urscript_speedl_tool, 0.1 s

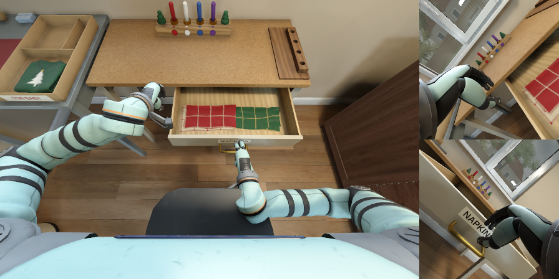R 101 526 166, -1 83 55, -1 -55 83, 28, tips 13 19 104, 18 59 105, 3 60 105. L -156 401 298, 1 95 31, -2 31 -95, 27, tips 13 -19 104, 18 -59 105, 3 -59 105. Base. Head 0 55. Camera 1257, 0 93 37, 100 0 0

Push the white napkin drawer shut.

speedl(in_tool([-0.004, -0.066, 0.048, -0.10, 0.00, 0.00]), a=5) # right
rq_move(166) # right
set_thumb([0.000, 0.000, 0.000]) # right
set_index([0.000, 0.000, 0.000]) # right
set_middle([0.000, 0.000, 0.000]) # right
speedl(in_tool([-0.030, 0.018, -0.031, 0.12, 0.01, 0.01]), a=5) # left
rq_move(169) # left
set_thumb([0.000, 0.000, 0.000]) # left
set_index([0.000, 0.000, 0.000]) # left
set_middle([0.000, 0.000, 0.000]) # left
set_base([0.000, 0.000, 0.00])
set_head([0.00, 0.00])
